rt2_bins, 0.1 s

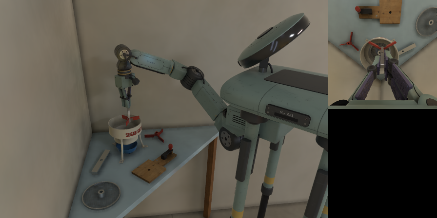R 704 214 301, -1 0 -100, -11 99 0, 7. Base. Camera -230 868 800, 65 -63 -43, -70 -72 -1

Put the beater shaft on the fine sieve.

0 139 126 126 128 128 128 252 128 128 128
